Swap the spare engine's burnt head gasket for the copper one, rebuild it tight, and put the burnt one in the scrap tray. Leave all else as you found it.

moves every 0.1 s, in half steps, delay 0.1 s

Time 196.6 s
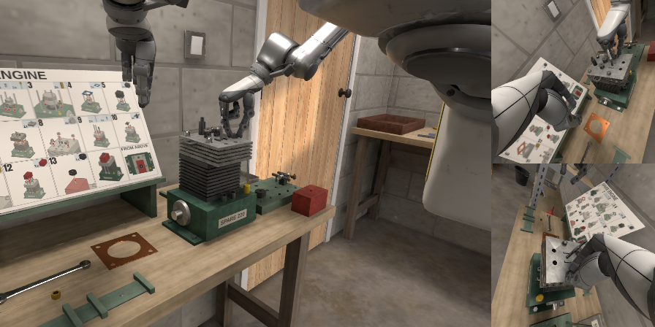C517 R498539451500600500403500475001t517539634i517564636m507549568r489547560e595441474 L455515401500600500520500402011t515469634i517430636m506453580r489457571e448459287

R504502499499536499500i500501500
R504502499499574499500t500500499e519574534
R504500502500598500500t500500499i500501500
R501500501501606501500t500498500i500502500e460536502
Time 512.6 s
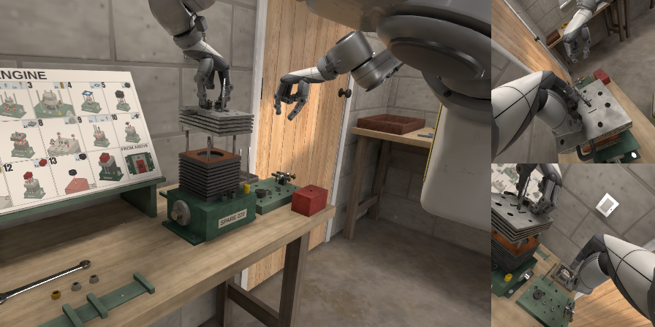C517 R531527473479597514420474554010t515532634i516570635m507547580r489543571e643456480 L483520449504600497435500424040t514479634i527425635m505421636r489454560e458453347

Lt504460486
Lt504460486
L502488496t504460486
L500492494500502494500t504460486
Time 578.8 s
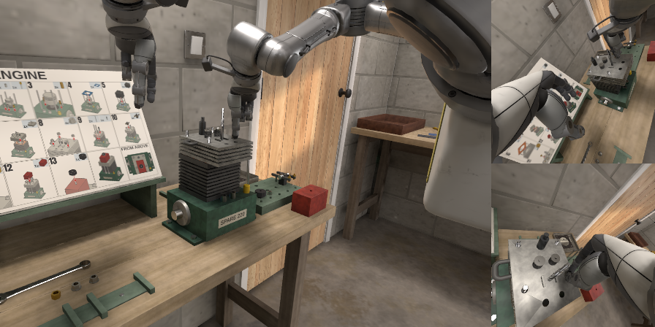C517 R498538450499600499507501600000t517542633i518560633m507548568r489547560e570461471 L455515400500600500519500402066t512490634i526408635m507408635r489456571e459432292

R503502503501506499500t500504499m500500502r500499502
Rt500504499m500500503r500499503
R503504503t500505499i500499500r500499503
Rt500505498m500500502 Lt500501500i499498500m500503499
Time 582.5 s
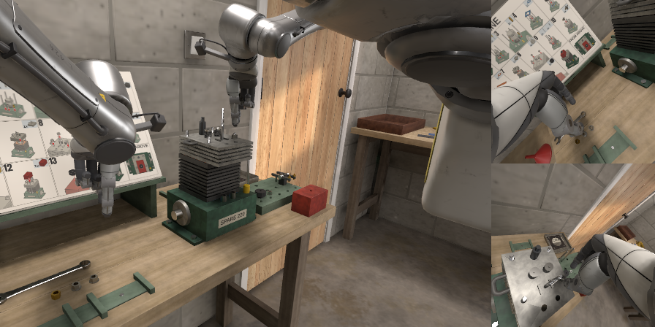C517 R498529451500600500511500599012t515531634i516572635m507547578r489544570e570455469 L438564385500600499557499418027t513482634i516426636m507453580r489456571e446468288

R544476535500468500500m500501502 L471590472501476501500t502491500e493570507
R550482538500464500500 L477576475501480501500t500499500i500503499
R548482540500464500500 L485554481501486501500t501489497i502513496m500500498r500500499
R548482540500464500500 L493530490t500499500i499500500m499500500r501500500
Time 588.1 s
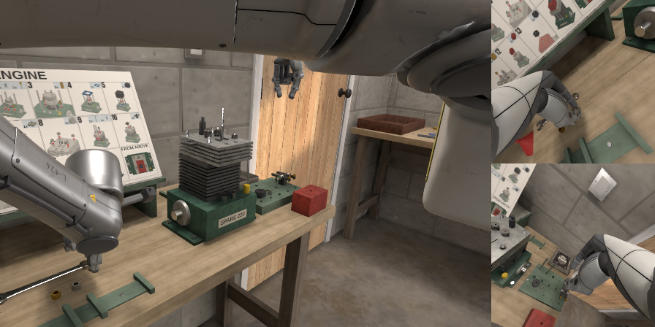C517 R531515480500600500428500569012t515531634i517571636m507547580r489543571e638452480 L433592381500600500566500425000t517460634i517436636m507452569r489454560e445489290

hold
L503478500
L503456503e497464503
L504442507
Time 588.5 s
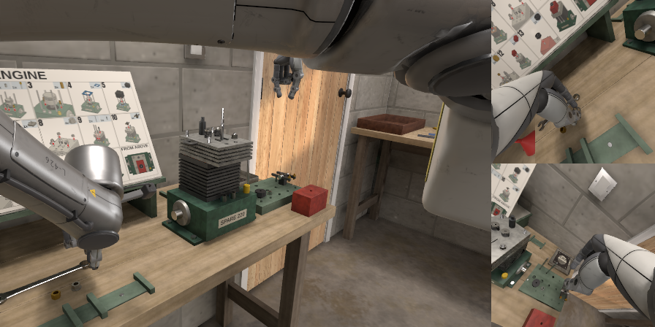C517 R531515480500600500428500569012t515531634i517571636m507547580r489543571e638452480 L433589382500600500566500425000t517460634i517436636m507452568r489454560e445487290

L507440516
L512442524499492499500
L516440534499482499500
L520432547500478500500e497460552
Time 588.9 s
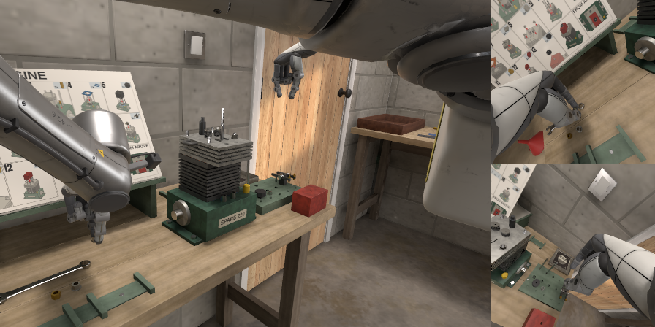C517 R531515480500600500428500569012t515531634i517571636m507547580r489543571e638452480 L435577385500600500569500428000t517460634i517436636m507452568r489454560e445479291

L525424559499476501500
L529418563499476501500
L529416563499476501500
L529418563499476501500
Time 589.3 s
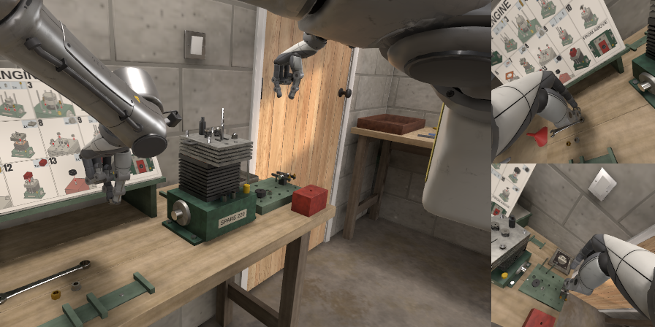C517 R531515480500600500428500569012t515531634i517571636m507547580r489543571e638452480 L440561398500600500580500441000t517460634i517436636m507452568r489454560e444470302

L529418563500476500500e513452581
L528416564500476500500
L528416564499476501500
L528418564499474501500
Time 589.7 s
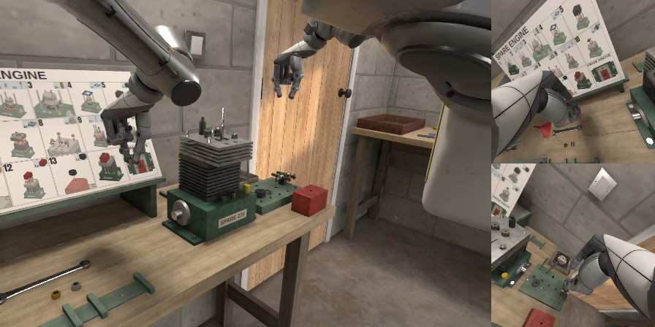C517 R531515480500600500428500569012t515531634i517571636m507547580r489543571e638452480 L445544411500600500590500456000t517460634i517436636m507452568r489454560e447460317

L528420564500474500500e530456581
L534428567500472500500e538458593
L539438573499468501500
L547458579499466501500
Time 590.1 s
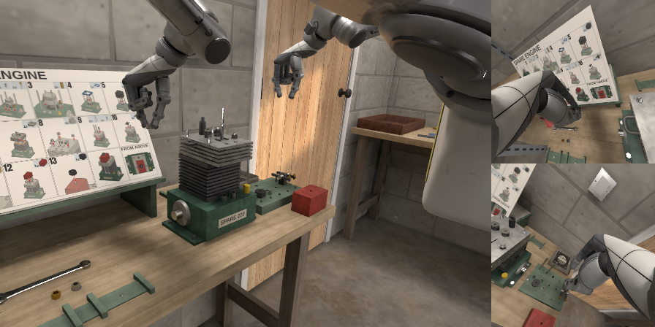C517 R531515480500600500428500569012t515531634i517571636m507547580r489543571e638452480 L452529425500600500597500475000t517460634i517436636m507452568r489454560e453451333

L553474582500466500500
L553490579500466500500
L548498571501468501500e562512604
L535508549500474503500
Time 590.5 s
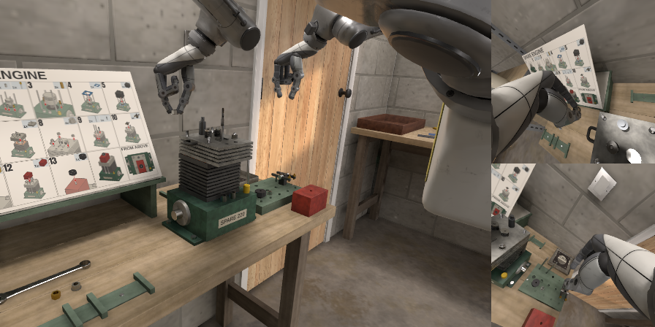C517 R531515480500600500428500569012t515531634i517571636m507547580r489543571e638452480 L462524443501600500600499500000t517460634i517436636m507452568r489454560e464449356

L523514528500484503500
L514526515501492501500
L508534509
R499498496 L504536504
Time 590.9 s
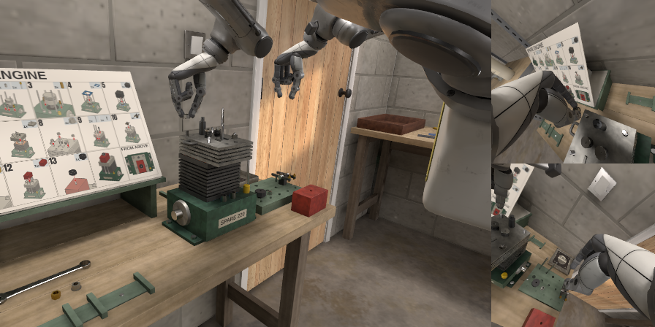C517 R531515480500600500428500569012t515531634i517571636m507547580r489543571e638452480 L467529449500600500599500511000t517460634i517436636m507452568r489454560e471452368

L501532501
L501518499
L502506496
hold
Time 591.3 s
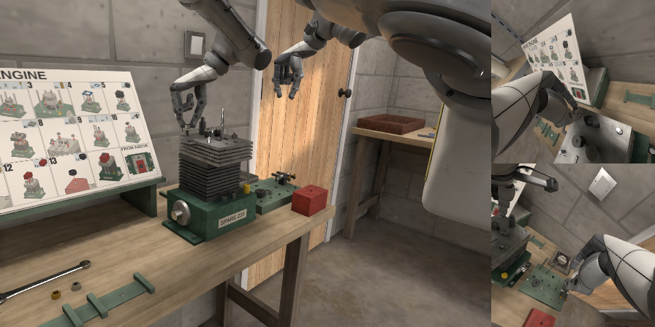C517 R531515480500600500428500569012t515531634i517571636m507547580r489543571e638452480 L467534450500600500599500511000t517460634i517436636m507452568r489454560e471457370

hold
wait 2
L500504497
L500506497
L500506497
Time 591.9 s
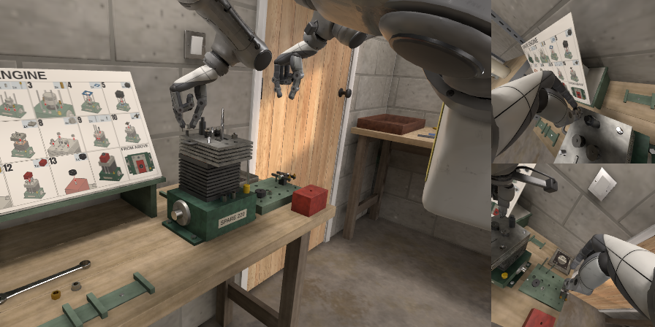C517 R531515480500600500428500569012t515531634i517571636m507547580r489543571e638452480 L467535450500600500599500511000t517460634i517436636m507452568r489454560e471457370

L500504497
L502506496
hold
L500500497
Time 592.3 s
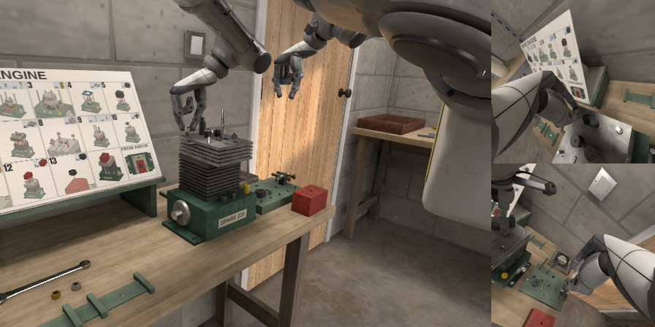C517 R531515480500600500428500569012t515531634i517571636m507547580r489543571e638452480 L467536450500600500599500511000t517460634i517436636m507452568r489454560e471458370

Lt502490498i501512496m500499499r500499500
hold
hold
hold
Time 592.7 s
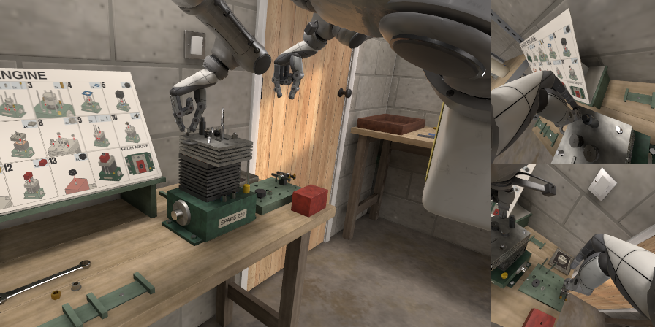C517 R531515480500600500428500569012t515531634i517571636m507547580r489543571e638452480 L467537450500600500599500511001t517461635i517436636m507451568r489453560e471458370

L499506496
L496512496500504500500
L497510497500524500500e489502488
L499502496500546500500e477492470
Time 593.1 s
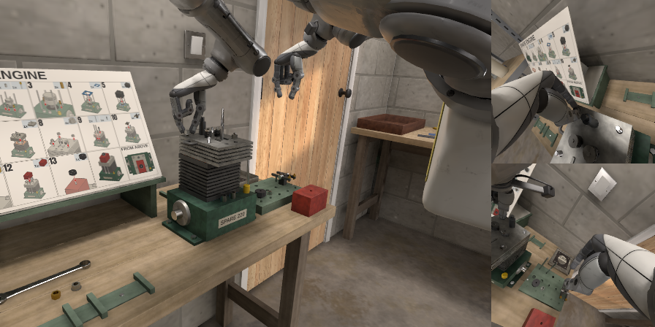C517 R531515480500600500428500569012t515531634i517571636m507547580r489543571e638452480 L467538450500600500600500510001t517461635i517437635m507451567r489453560e471459370

L499500496501556499500
L499502496501560499500
L499502496500560500500
L499502496500560500500e470502457
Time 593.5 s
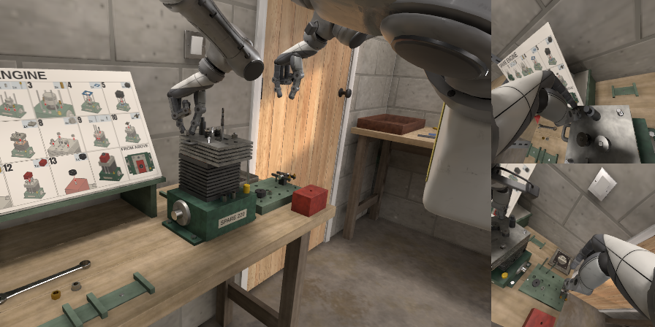C517 R531515480499600500428500569012t515531634i517571636m507547580r489543571e638452480 L467538450500600500596500473001t517461635i517437635m507451567r489453560e465457362

L499502496501560499500
L499500496501560499500
L497500497501560499500
L499500499501560499500e478506463
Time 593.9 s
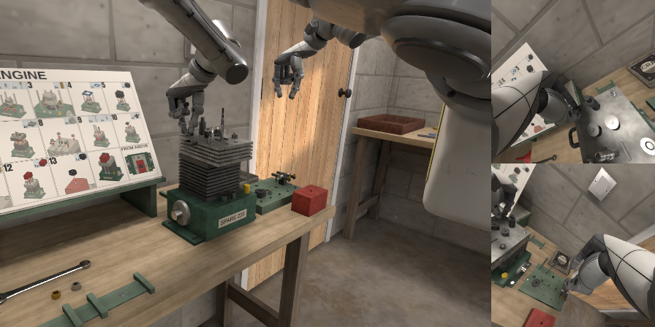C517 R531515480499600500428500569012t515531634i517571636m507547580r489543571e638452480 L467538450499600500576500435001t517461635i517437635m507451567r489453560e459458352

L500500497501560499500
L500500497501560499500
L499500496501558499500
L499500496501558499500
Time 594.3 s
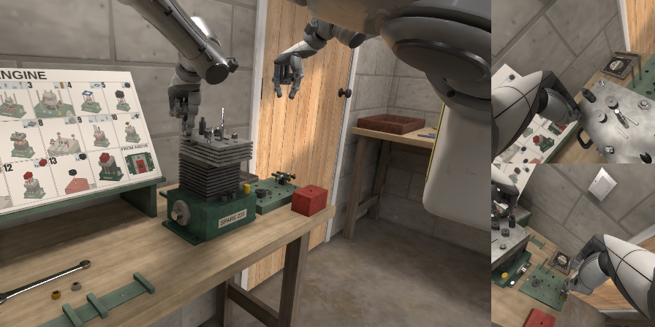C517 R531515480500600500428500569012t515531634i517571636m507547580r489543571e638452480 L467538450499600500541500409001t517461635i517437635m507451567r489453560e455458345

L500500497500560500500e507478502
L500500497500560500500
L499500499499558499500
L499500499500554497500t502492497i501508497
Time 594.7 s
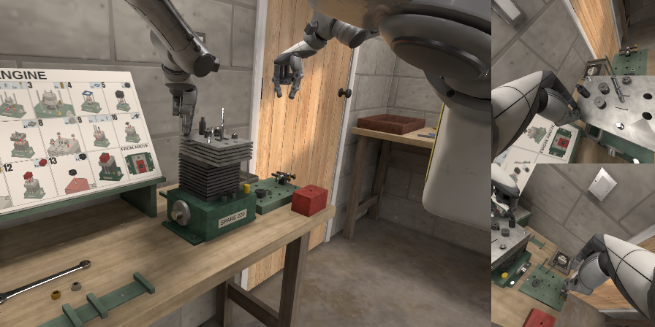C517 R531515480500600500428500569012t515531634i517571636m507547580r489543571e638452480 L467538450499600500499500400001t517461635i517437635m507451567r489453560e455453343

L500500497501532499500t501497499i501503499
L500502497500502500500t500499500i500499500
L500500497499472501500t500500501i500499500e522460518
L502500496499454501500t500501500i500499500e519462512
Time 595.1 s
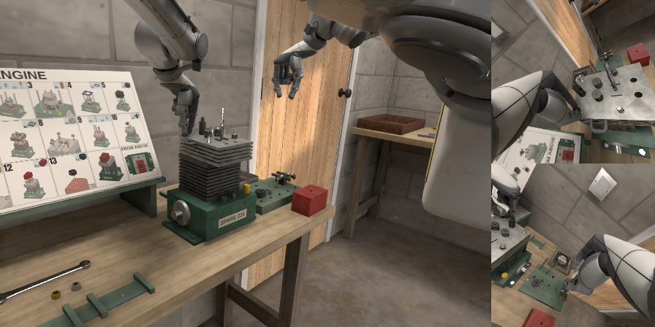C517 R531515480500600500428500569012t515531634i517571636m507547580r489543571e638452480 L467539450500600500476500403002t516462635i517436635m507451567r489453560e455455344

L504498496500444500500i500499500e495508494
L504500496501434499500t500502499i499497500e473558487
L499500496503414500500t499506499i499495500m500501503r500501503
L497500497501400501500t499504499i499497500m500501505r500503506
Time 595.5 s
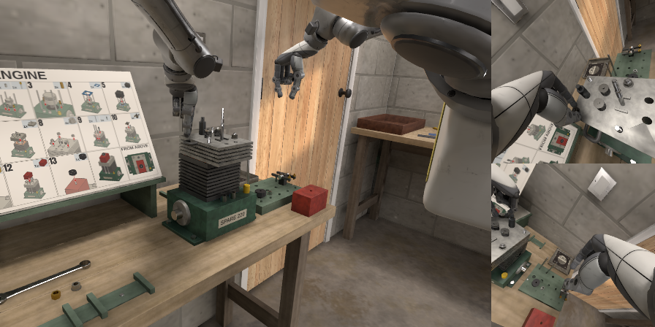C517 R531515480500600500428500569012t515531634i517571636m507547580r489543571e638452480 L467539450501600499523499403006t516464635i517433635m507451567r489453560e455457344

L503498500501396501500t500502500m500502508r500503507
L503496500500394503500i500501500m500501508r500502507e539504576
L503496500499394501500t500499500m500502504
L501498499499394501500m499500502e558504591
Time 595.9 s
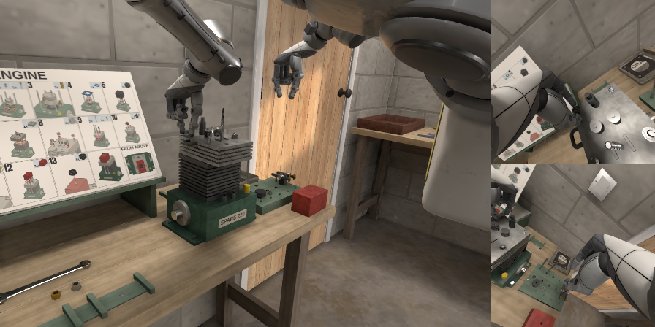C517 R531515480500600500428500569012t515531634i517570635m507547580r489543571e638452480 L467539450501600501578499438009t515468634i516431635m507454576r489457568e458459352

L502500496497396503500m499499502r500500501
L502496496497416503500t500497500i500503500m500499503
Lt501495500i501505500
Li501505500
